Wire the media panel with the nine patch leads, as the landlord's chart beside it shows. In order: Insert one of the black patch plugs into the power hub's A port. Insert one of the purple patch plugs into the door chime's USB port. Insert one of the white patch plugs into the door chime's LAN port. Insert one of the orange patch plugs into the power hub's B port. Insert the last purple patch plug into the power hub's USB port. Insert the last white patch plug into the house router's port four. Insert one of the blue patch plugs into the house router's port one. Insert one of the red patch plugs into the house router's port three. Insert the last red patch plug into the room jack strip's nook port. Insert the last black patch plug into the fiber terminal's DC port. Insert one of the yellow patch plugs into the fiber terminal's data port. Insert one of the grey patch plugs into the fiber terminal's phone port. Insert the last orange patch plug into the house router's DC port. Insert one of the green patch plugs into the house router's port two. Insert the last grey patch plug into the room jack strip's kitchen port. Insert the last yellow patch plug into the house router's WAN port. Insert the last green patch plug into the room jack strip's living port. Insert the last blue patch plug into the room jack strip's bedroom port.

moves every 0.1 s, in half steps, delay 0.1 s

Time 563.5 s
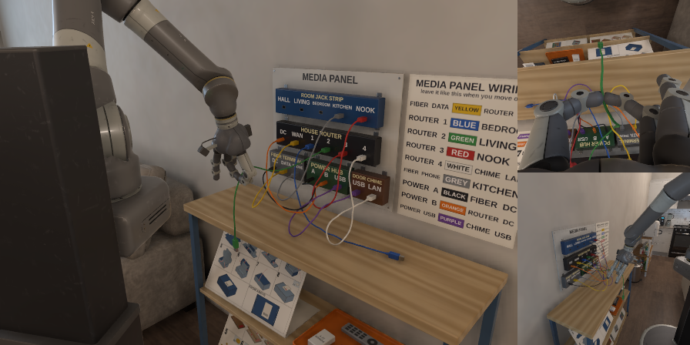C519 R485598523516597516444495583000t500488658i530598675m500509660r470606672e403467487

R497452520498510501500
R499474513498506501500
R501488508
R501494502500502500500
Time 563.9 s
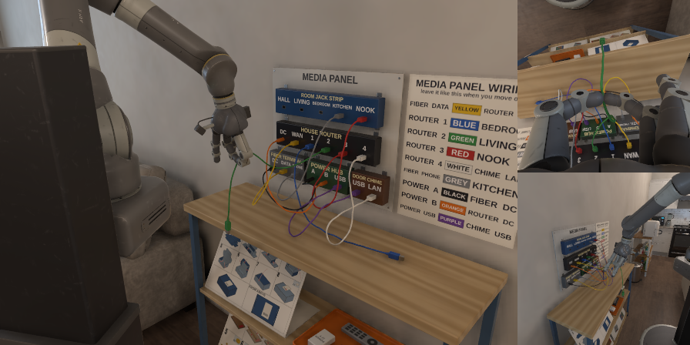C519 R484588527516598514451496587000t500488658i530597676m500509660r470608670e397466484

hold
hold
hold
hold
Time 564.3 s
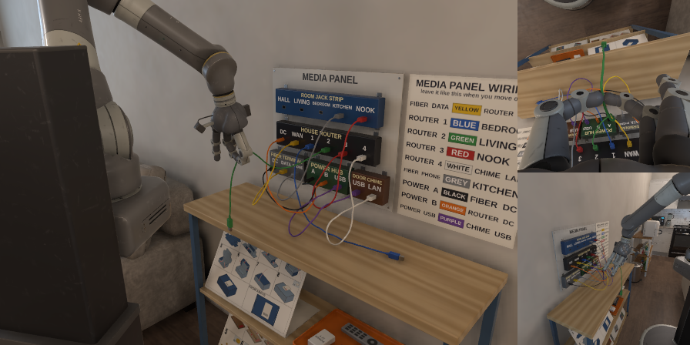C519 R484587528516598514452496587000t500488658i530597676m500509660r470608670e397466484

hold
hold
hold
hold
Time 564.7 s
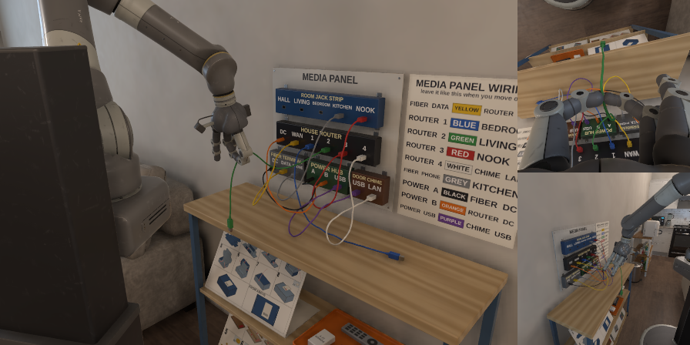C519 R484587528516598514452496587000t500488658i530597676m500509660r470608670e397467484

hold
hold
hold
hold
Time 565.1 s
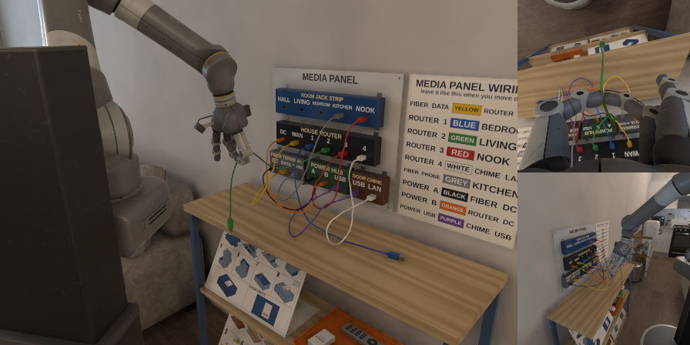C519 R484587528516598514452496587000t500488658i530597676m500509660r470608670e397467484

R493498531500508500500
R487496561499518503500
R484496575497520503500
R487496572499520503500
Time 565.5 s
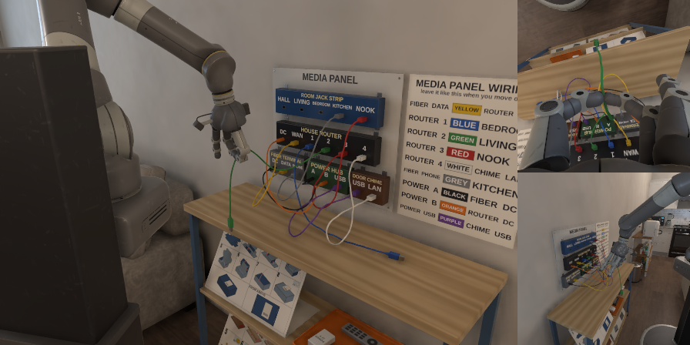C519 R483586534516598512458496590000t500488658i530597676m500509660r470608670e395470487

R488494569501520502500
R484496570501520502500
R482498571499518503500
R482500569500518504500
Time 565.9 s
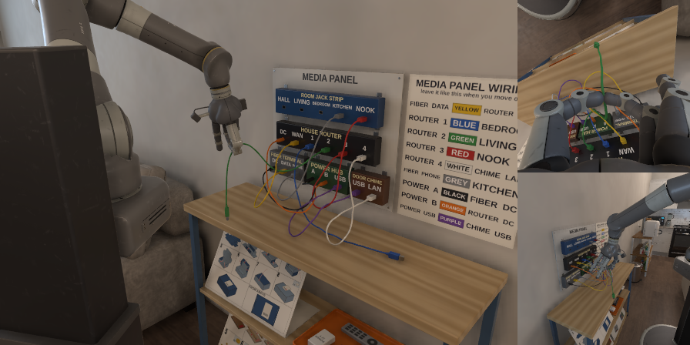C519 R479585550516598509473496596000t500488658i530597676m500509660r470608670e392478495

R484500569501518504500
R482502569503516501500
R480502570501516502500
R480502570501516502500
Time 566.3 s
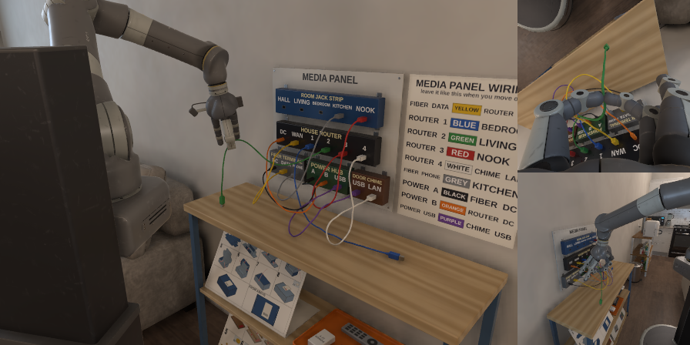C519 R475586565516599506486496599000t500488658i530597676m500509660r470608670e392485501

R482504569501516502500
R481504567501516502500
R481502567503516501500
R482502565503516501500
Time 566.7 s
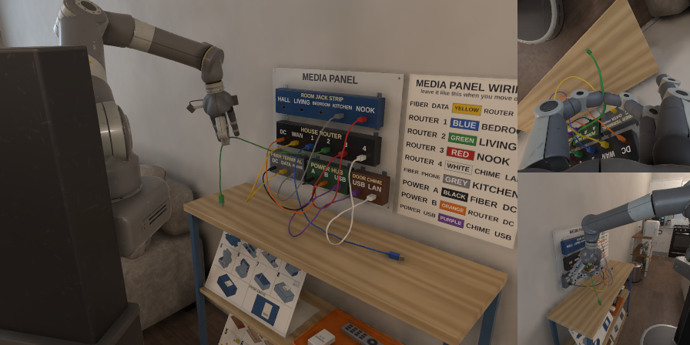C519 R471586580515599503499497600000t500488658i530597676m500509660r470608670e395493508

R485502549501512502500
R490502530501506502500
R492498514503502501500
R494502507
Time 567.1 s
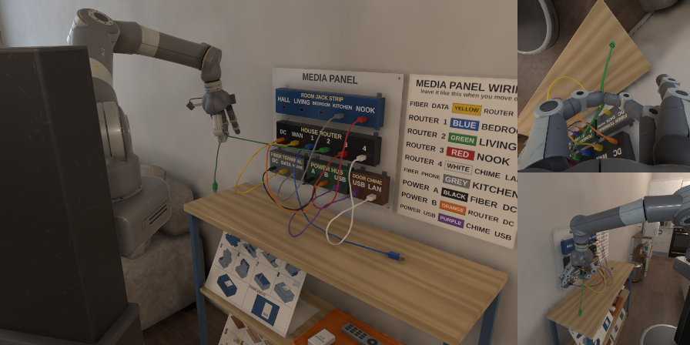C519 R468587591514599502509497600000t500487658i530597676m500508660r470608670e399499513

R496522501502504499500
R501544497500508500500
R509550490500508500500
R519546482500508500500
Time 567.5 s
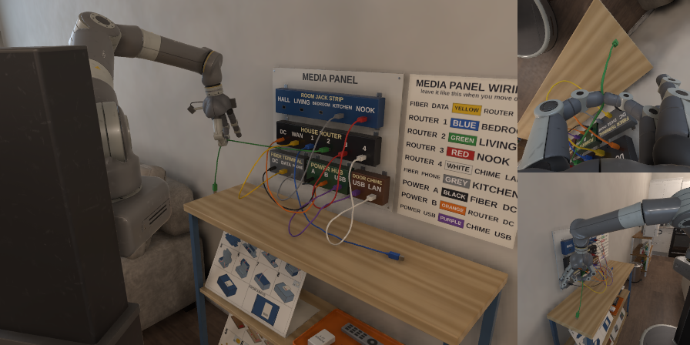C519 R469592591514599502513496599000t500488658i530597676m500508660r470608670e399501514

R524544474500508500500
R528542472501506497500
R527540470501504497500
R523540472499504498500
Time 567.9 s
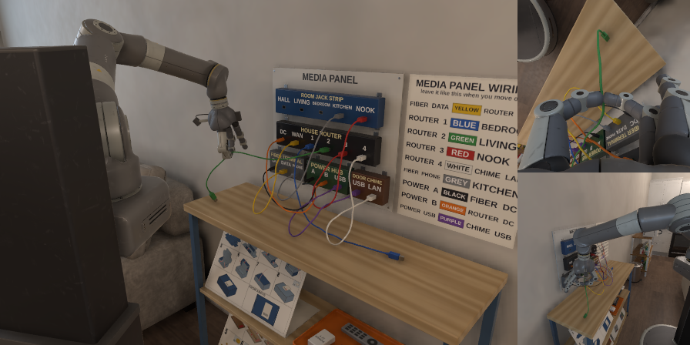C519 R473602586514599502518496598000t500488658i530597676m500508660r470608670e399505516

R521542472
R521544471499502498500
R518544469
R516542470500500496500
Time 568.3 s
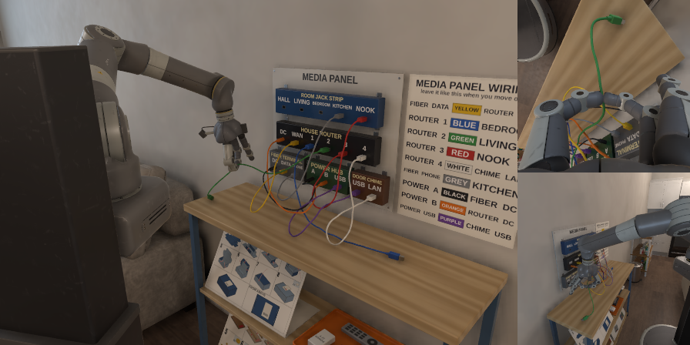C519 R478611580515599501521496598000t500488658i530597676m500508660r470608670e399508517

R515544473500498496500
R513544472499498496500
R513546472499496496500
R510546475500494496500
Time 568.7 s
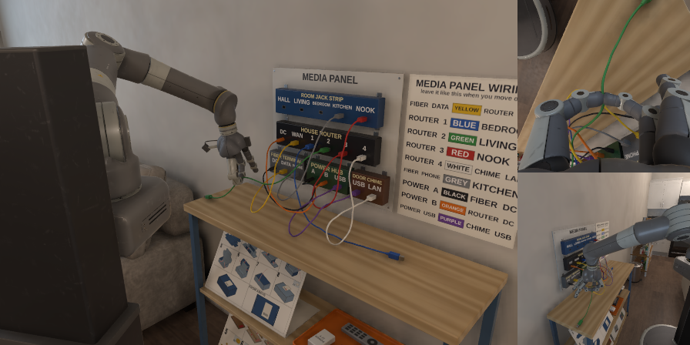C519 R482621574518598500520496598000t500488658i530597676m500507659r470608670e398512518

R505548474500494496500
R505546474499494496500
R504532483499496498500
R503518490
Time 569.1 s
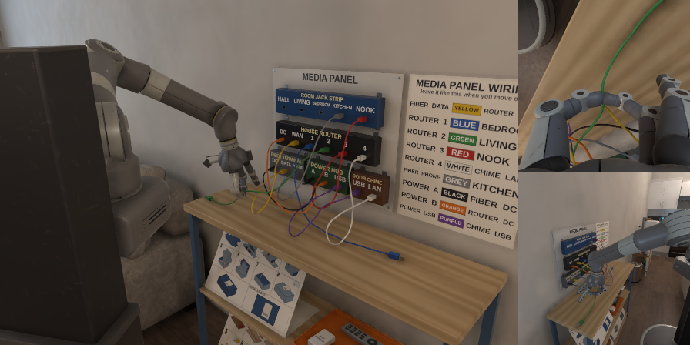C519 R484632568521598501515496599000t500488658i530597676m500507659r470608670e397517520

R500508496500498500500
R501504497
hold
hold
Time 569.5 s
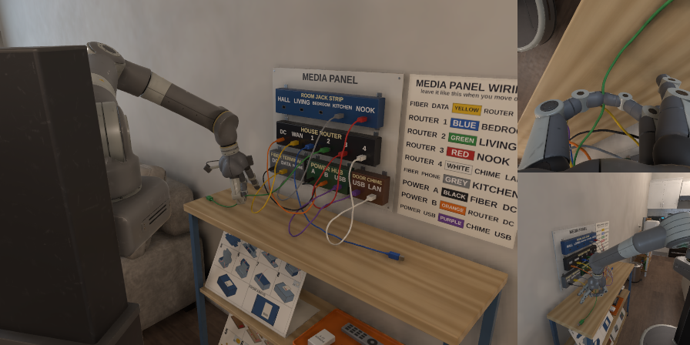C519 R484634567521598501514496599000t500488658i530597676m500507659r470608670e397518520

hold
R505514490500494500500
R511528479500488500500
R516532475500486500500
